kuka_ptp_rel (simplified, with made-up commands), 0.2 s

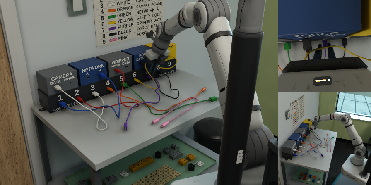R joints -1 33 82 14 42 -30, 749 53 64, 39 17 -91, 39 -92 0, 18. Torso joints 287. Camera -541 491 574, 87 -26 -42, -29 -96 -2

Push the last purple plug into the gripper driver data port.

PTP_REL {A1 0.45, A2 -4.86, A3 2.38, A4 1.21, A5 2.69, A6 -3.72}
